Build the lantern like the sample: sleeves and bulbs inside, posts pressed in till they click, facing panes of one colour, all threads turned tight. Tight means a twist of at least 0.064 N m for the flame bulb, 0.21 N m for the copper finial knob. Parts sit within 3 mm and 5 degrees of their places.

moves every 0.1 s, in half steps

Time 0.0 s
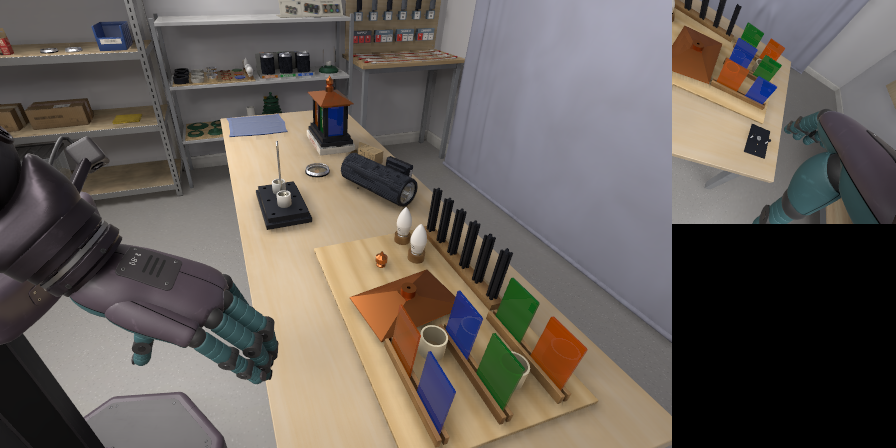C535 R472576302500600500600500509096t515488623i521606624m504606625r487607622l472604602e379470320

hold
R498496501
R498486501e500486500
R498470501e500470500
R500454500e500454500
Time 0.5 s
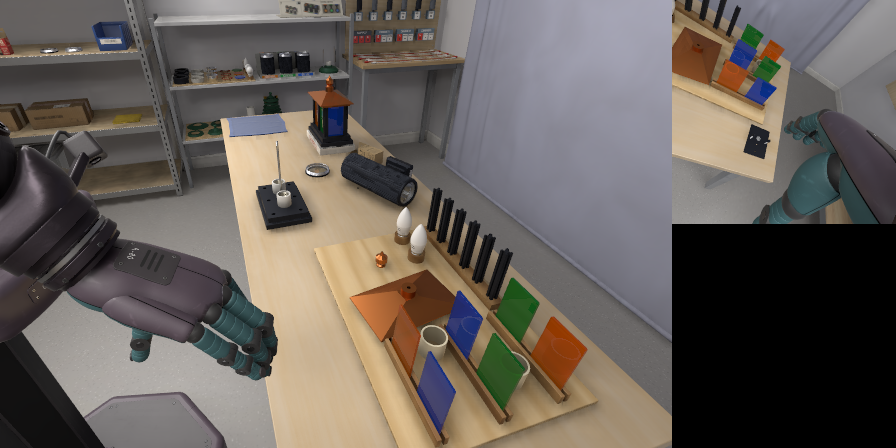C535 R472574302500600500600500509096t515488623i521606624m504606625r487607622l472604602e379469320

R500440500e498446507
R500434500e498444511
R498438501e497444510
R497444499e499446503
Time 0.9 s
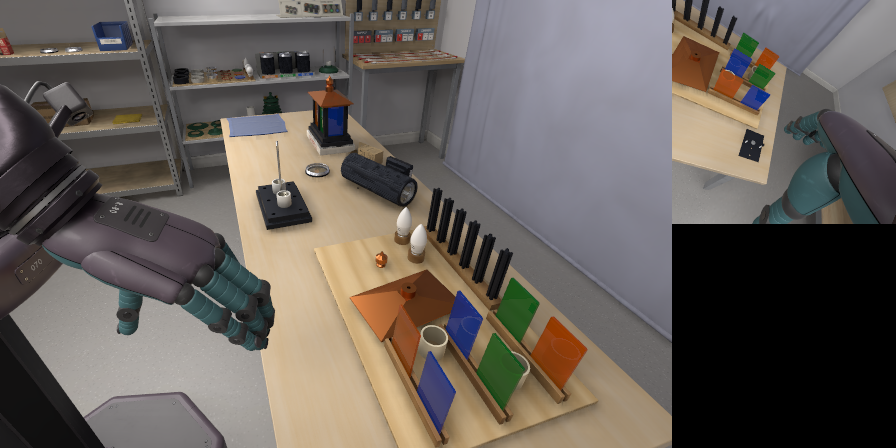C535 R472564302500600500600500509096t515488623i521606624m504606625r487607622l472604602e379459321

R497448499e499446498
R498448501e501446497
R498446501e499446498
R500444500e500446500
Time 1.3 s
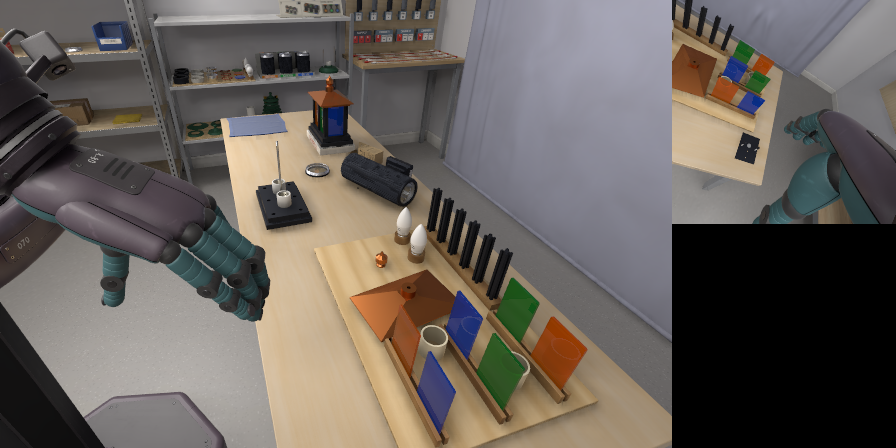C535 R472555302500600500600500509096t515488623i521606624m504606625r487607622l472604602e379450321

R500446500e499448498
R500448500e501448497
R498452501e501448496
R498458501e502450489
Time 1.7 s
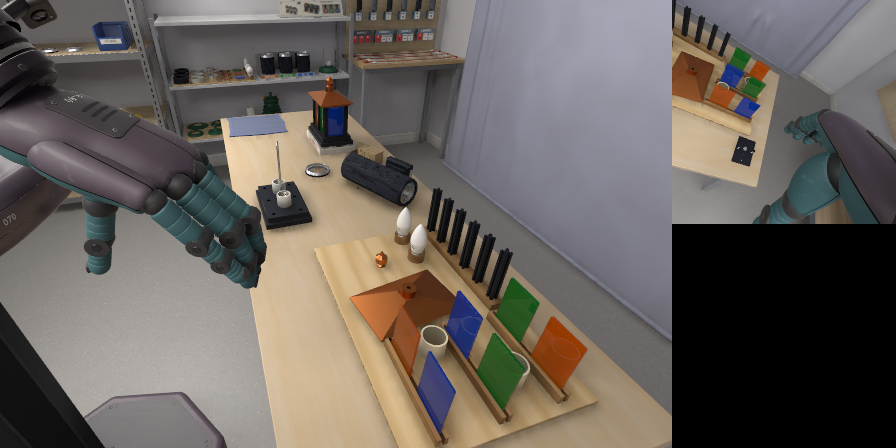C535 R472546302500600500600500509096t515488623i521606624m504606625r487607622l472604602e379441321

R498470501e502462489
hold
hold
hold
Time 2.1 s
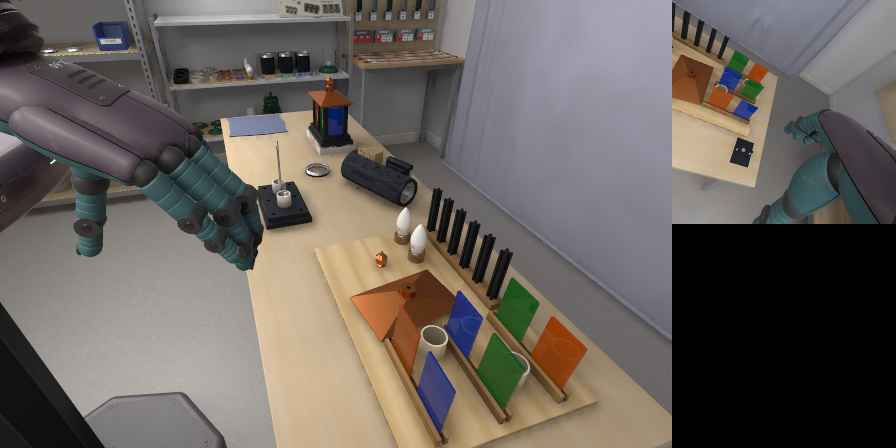C535 R472542302500600500600500509096t515488623i521606624m504606625r487607622l472604602e379437319

hold
Rm500499500
Ri498500500m500488501r500494501l500499500
Ri496500500m500457488r500467498l502482507
Ri495500500m502442464r502439474l505451500
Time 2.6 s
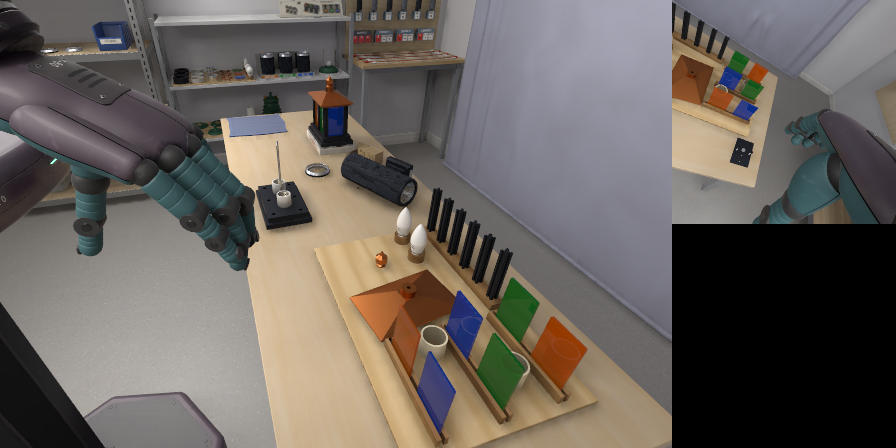C535 R472542302500600500600500509094t515488623i519606624m504588625r487595623l472599605e379437320

Rm502457455r502446453l507438474
Ri498500500m502481466r504471452l505457454
Rr502495472l503486462
Rm500498493r500499489l501500481
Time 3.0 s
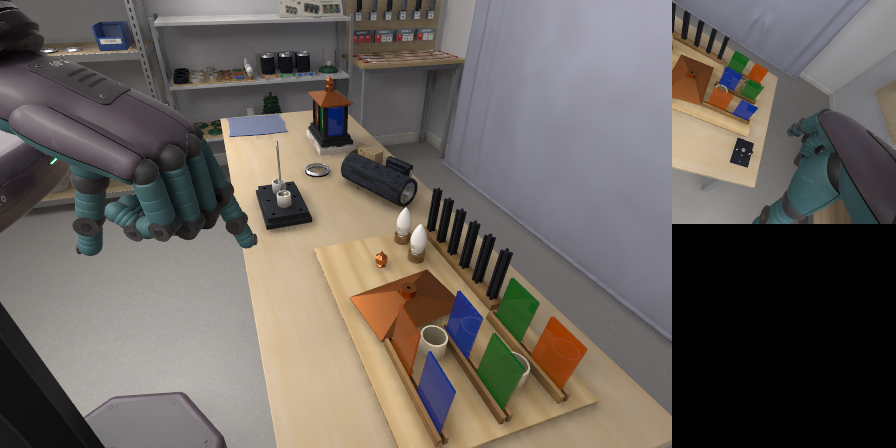C535 R472542302500600500600500509072t515488623i516605624m506544579r490541571l478538567e379437320

Rm500500495r500500495l501501493
Rm500500497 B503501500
B513504500
R500500500 B527509500
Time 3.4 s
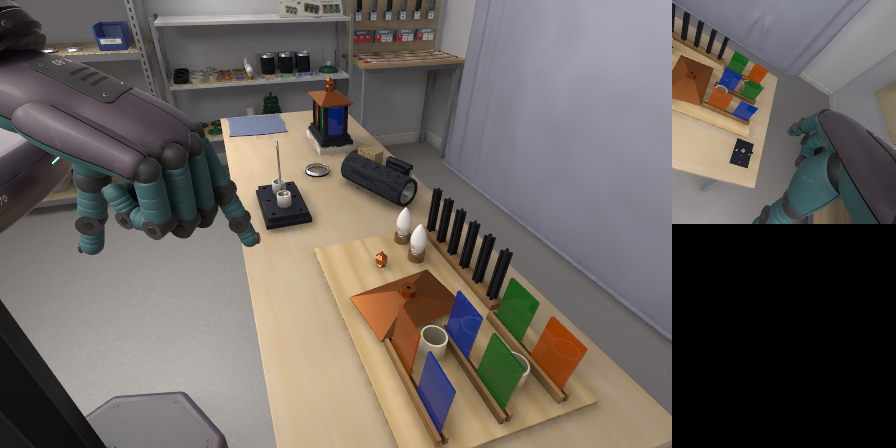C535 R473542303500600500600500509072t515488623i515605624m506543574r490540566l479539560e381437320

B541513500
B550516499
B554518499
B553518499
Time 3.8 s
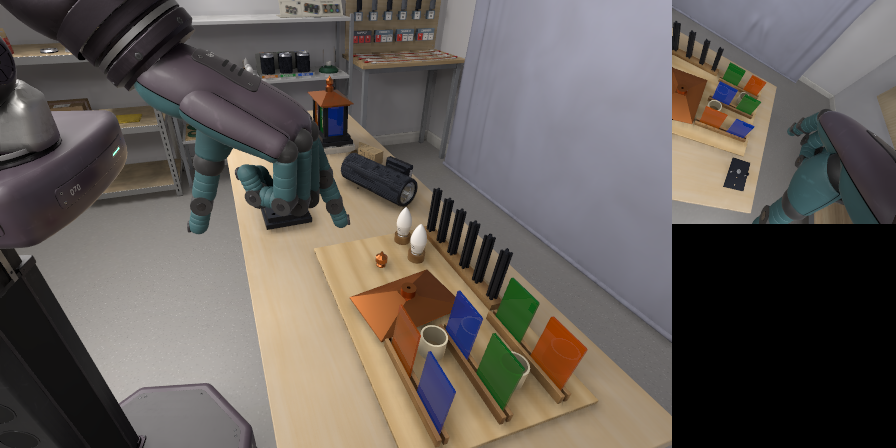C535 R493542311500600500600500509072t515488623i515605624m506543574r490540566l479539560e400437328

B547515500
B537512500
B523507500
B509503500
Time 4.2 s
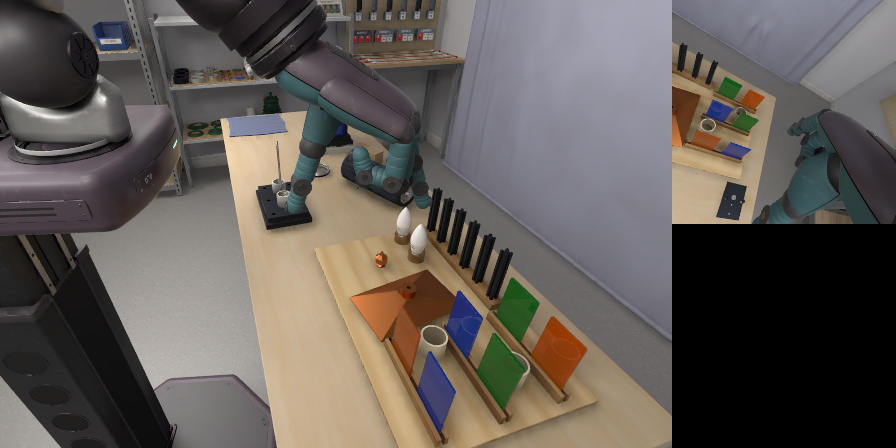C535 R510543318500600500600500509072t515488623i515606624m506543574r490540566l479539560e416437336

R492498496
hold
hold
hold
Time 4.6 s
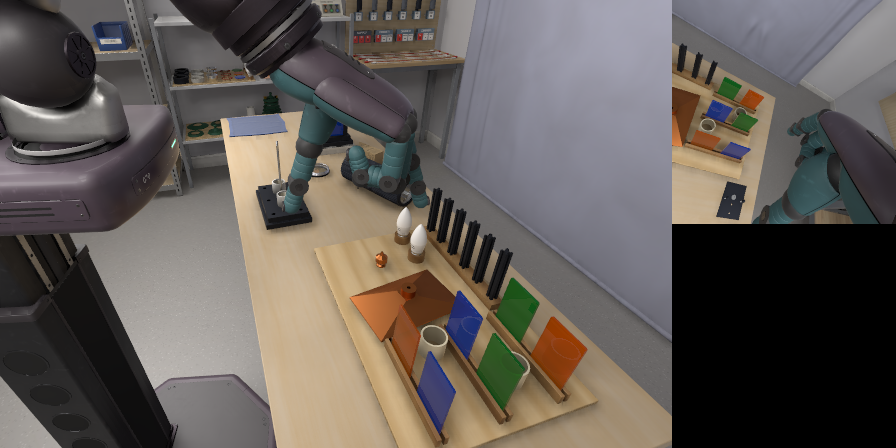C535 R509542318500600500600500509072t515488623i515606624m506543574r490540566l479539560e416437335

hold
hold
hold
R500500500t500501500i500499500
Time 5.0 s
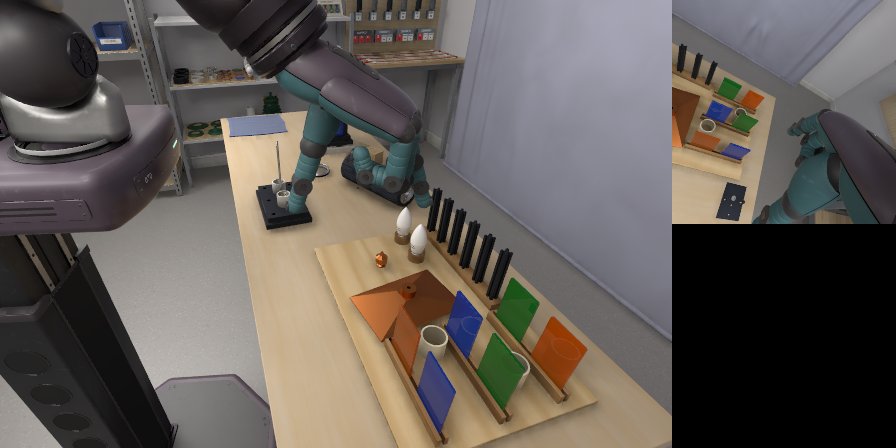C535 R509542318500600500600500509072t515488623i515605624m506543574r490540566l479539560e416437335

R515510506t500512501i500489501
R531524510501498502500t500512501i500488501
R557542518499498504500t500515501i500485501
R581556525500498506500i500496500
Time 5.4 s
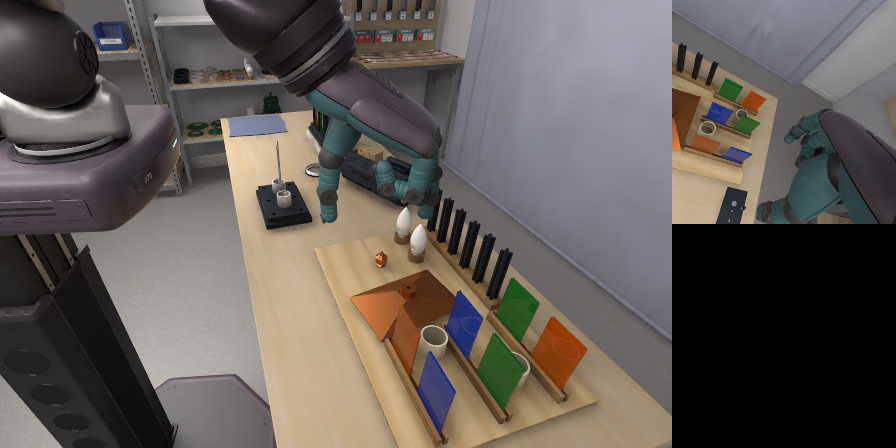C535 R515547320498600500600502510049t515503624i515590625m506543574r490540566l479539560e421438331

R598568532498504507500t500516500i500484500m500500499r500500499l500500499
R605574535498508507500t500505500i500495500m501500500r500499500l500499500
R606578537498514507500t501517499i501482499m500500499r500500499l500500499
R606578537498520507500t500497500i500503500m500500501r500500501l500500501
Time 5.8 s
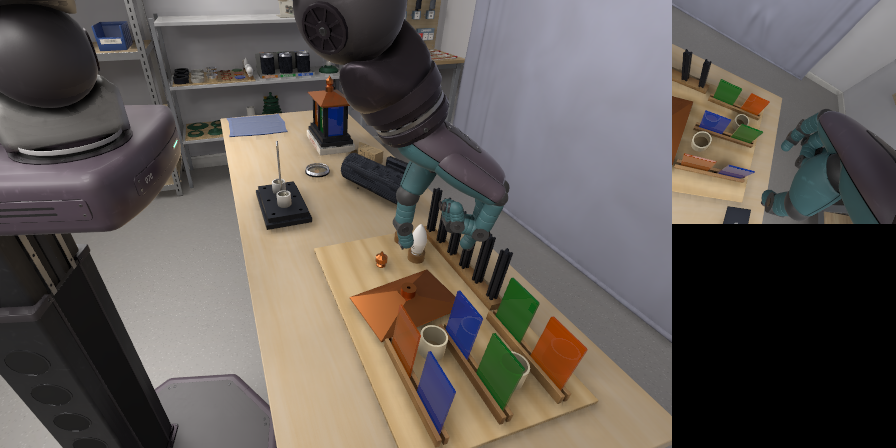C535 R533560325493600501600507505028t516517624i516576625m506543574r490540565l479539559e443444328

R605578535498528507500l500501500
R605576535498534505500
R604580536499538504500
R598584534499542504500l500499500
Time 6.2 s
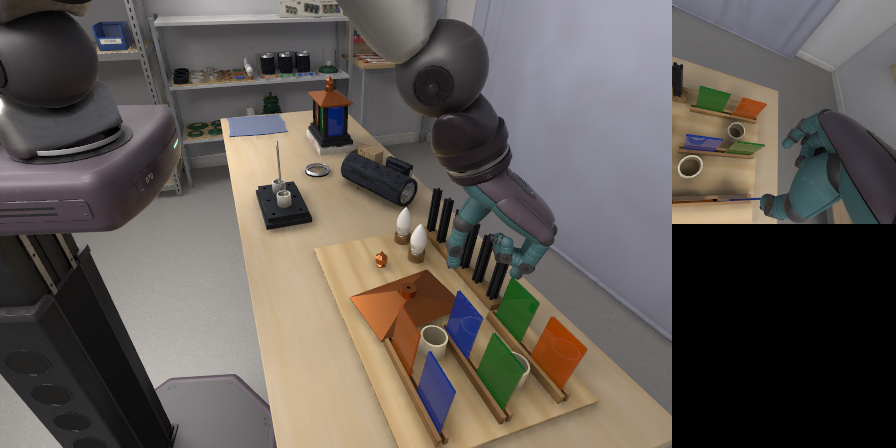C535 R550574331489599502598511486039t515509625i515584625m506543575r490540566l478540560e467452340

R593588531499544504500
R588590529499546504500
R584592528501546504500
R577594526501548504500
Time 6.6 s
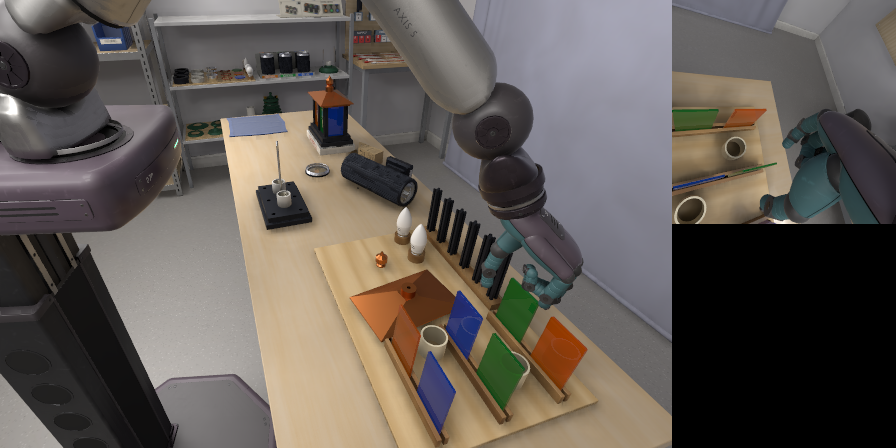C535 R565589336487599506591515461040t515509625i515584625m506543575r490540566l478539560e486468359

R571598522501546504500
R562604521501544502500
R548608515501534502500
R531608510500524500500
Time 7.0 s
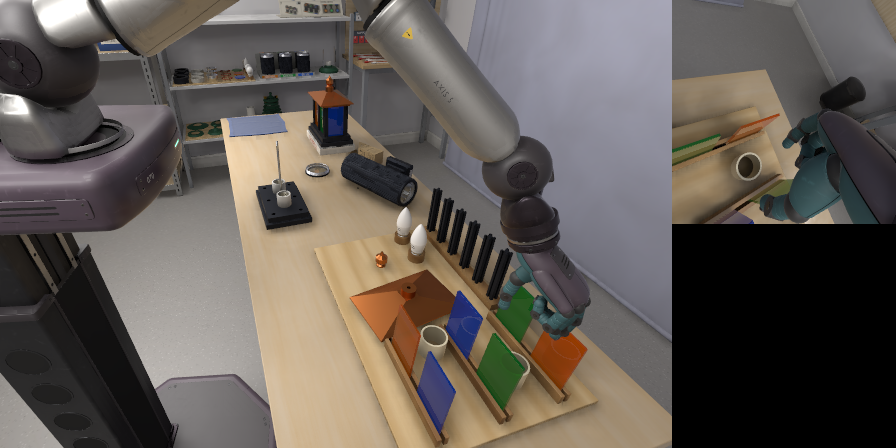C535 R576607340486599510579517441040t515509625i515584625m506543575r490540566l478539560e497490374

R517590505500514500500
R507566502
R500536500
hold
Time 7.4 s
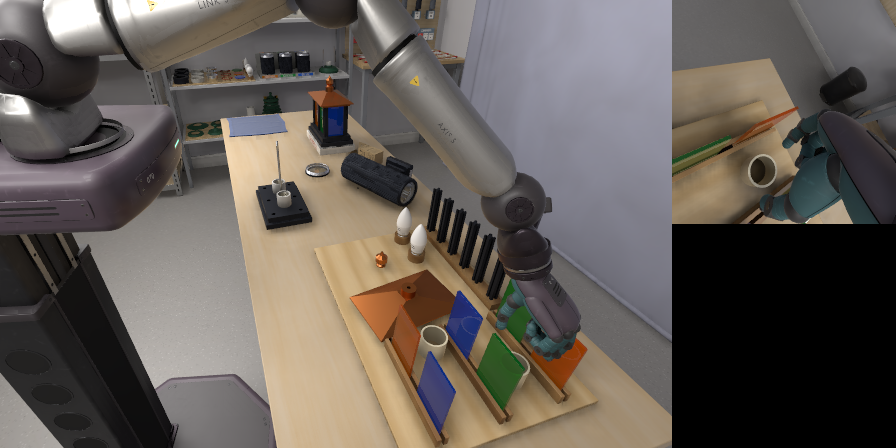C535 R577618340487599510576517437040t515509625i515584625m506543575r490540566l478539560e501502376

R497504499
hold
hold
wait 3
R497496497
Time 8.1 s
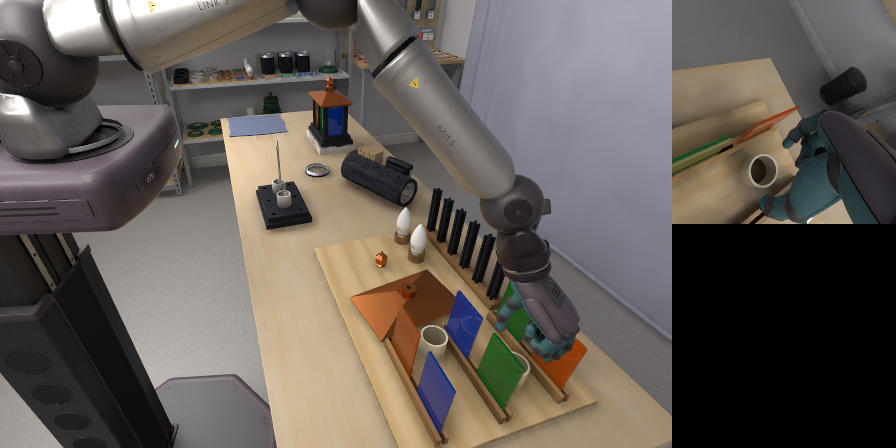C535 R577618340487599510576517437040t515509625i515584625m506543575r490540566l478539560e501503376

hold
hold
hold
R496518499502502499500
R496538499
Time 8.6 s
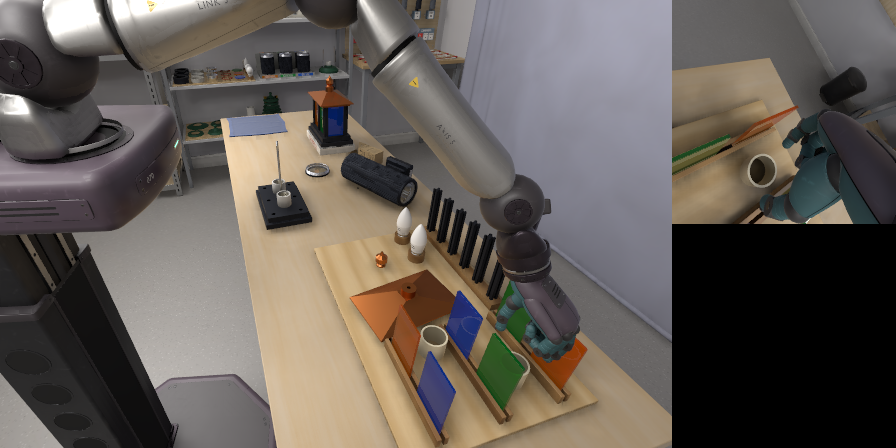C535 R577618340487599511576517437040t515509625i515584625m506543575r490540566l478539560e501503376

R496550499
R497546499
R497530499
hold
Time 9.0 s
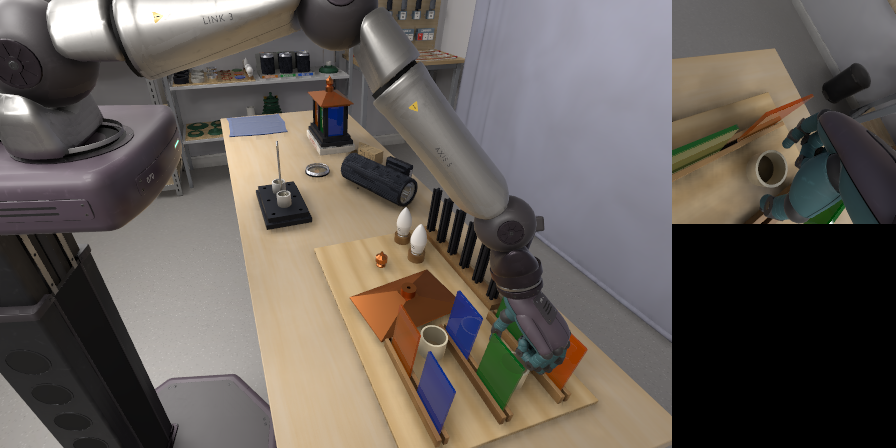C535 R577626340487599511575517437040t515509625i515584625m506543575r490540566l478539560e502509375

hold
hold
R500516500
R500532500
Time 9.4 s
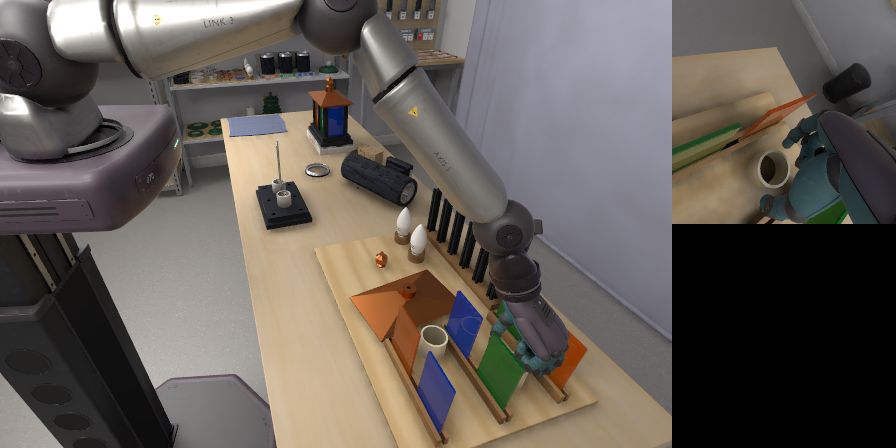C535 R577628340487599511576517437040t515509625i515584625m506543575r490540566l478539560e502510375

R500544500
R499542498
R497528499
hold
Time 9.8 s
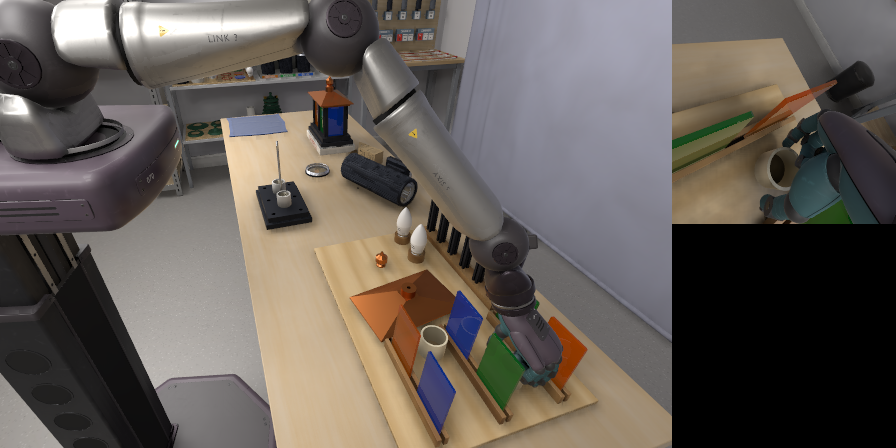C535 R577634340487599511575517437040t515509625i515584625m506543575r490540566l478539560e503516374

hold
Rt500504500i500495500
hold
Rt500504500i500495500
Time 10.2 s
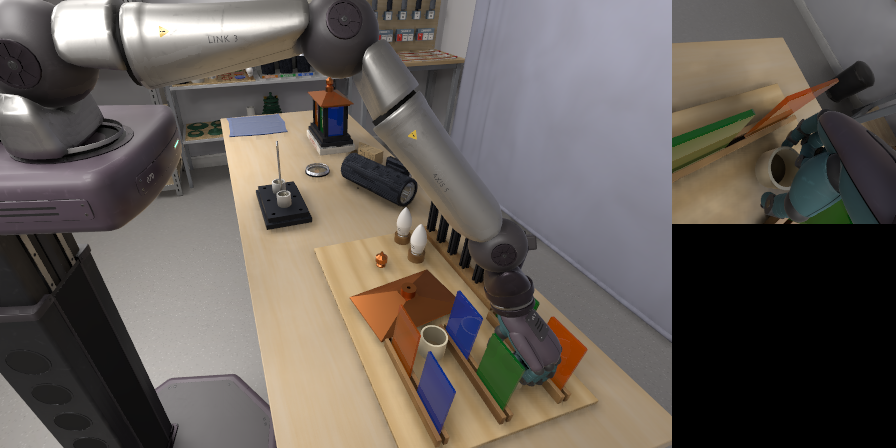C535 R577635340487599511575517437035t515512625i515580625m506543575r490540566l478539560e503516374

Rt500504500i500495500
Ri500495500
Rt500503500i500495500
Rt500504500i500495500
Rt500501500i500499500m500500499
Rt500505499i500495499m500500498r500500499l501501499
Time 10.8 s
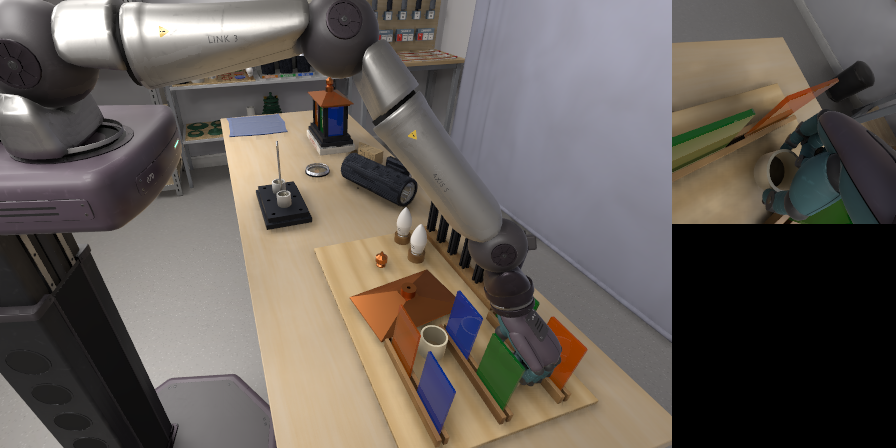C535 R577635340487599511576517437029t515515625i515575626m506543575r490540566l478539560e503516374

Rt501510498i501491498m500500497r500500497l501500497
Rt501512498i501489498m500500497l501500497
Rm500500497r500500497l501500497
Rt500512499i501488498m500500497r500500497l501501497
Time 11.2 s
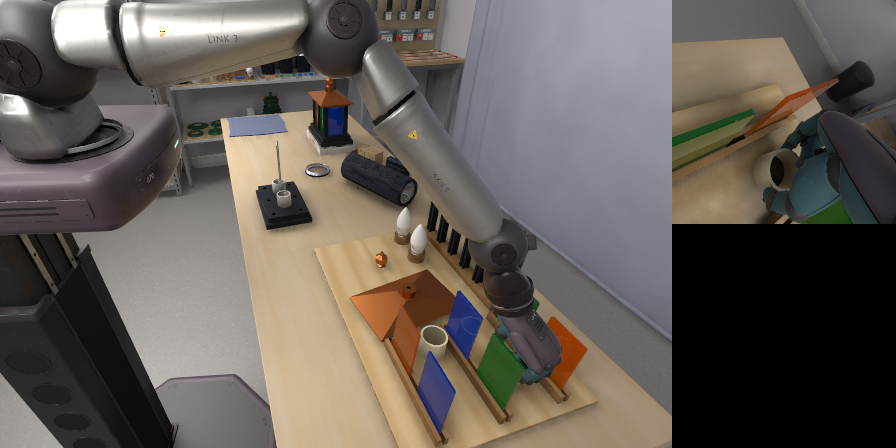C535 R577635340487599511575517437027t515517624i515574625m506543571r490540563l479539557e503516374

Rm500500497r500500497
Rm500500497r500500497l500500498
Rm500500497r500500497l500500498
hold
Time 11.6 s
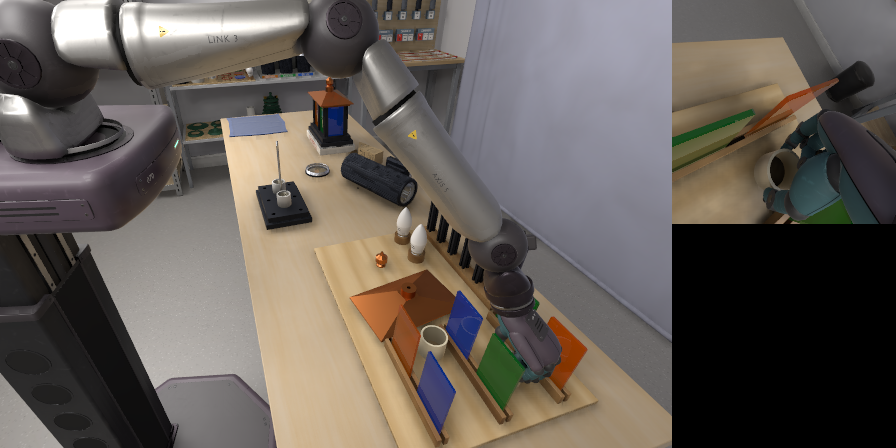C535 R577635340487599511576517437027t515517624i515574625m506544567r490540560l479540554e503516374

R499486498m500500497r500501498l500501498
R499466498
R500436500
R498404501m500501498r499501499l500501499
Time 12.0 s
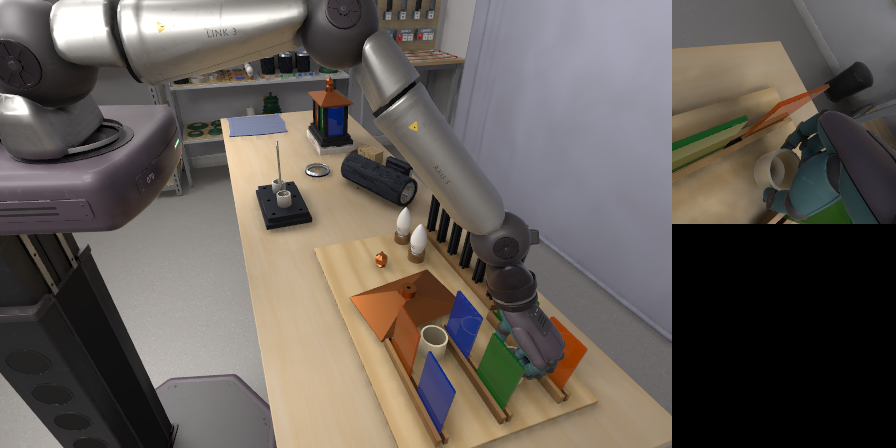C535 R577630340487599511576517437027t515517624i515574625m506544564r491541558l479541552e503513375

R496378501
R496362501498498501500
R488362513498496501500t501511498m500501500r500501499
R473370531500494500500
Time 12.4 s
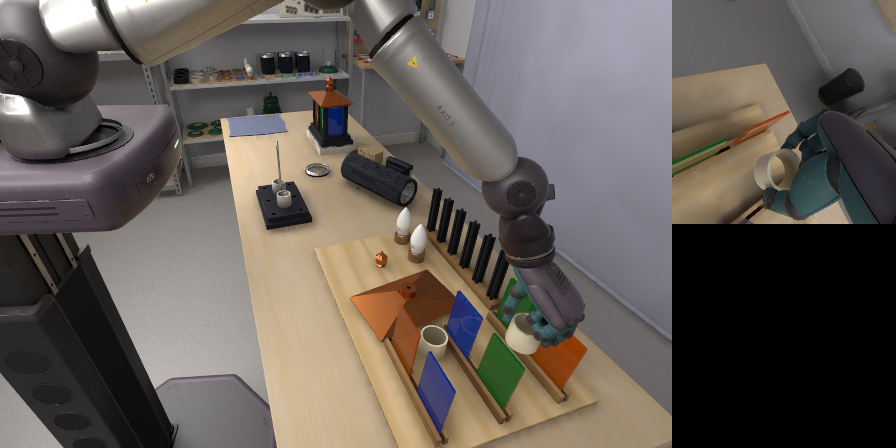C535 R577609341487599510576516437027t515517624i515574625m506545563r490542557l478541551e499495377

R451392555500490500500
R429420577500486500500
R416446595501482502500
R409462604501478502500
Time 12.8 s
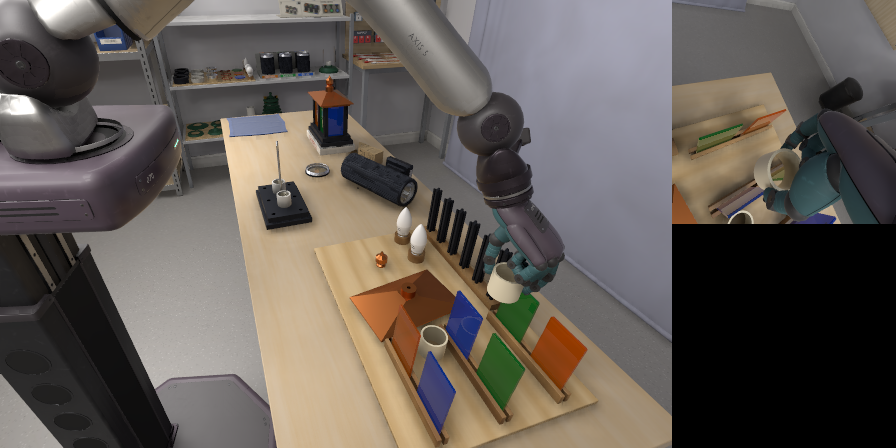C535 R567594352487599509580516443028t515517624i515574625m506545563r490542556l478541551e489478384

R408470606500476500500
R406474607500476500500
R405476605500474500500
R405476605500472500500
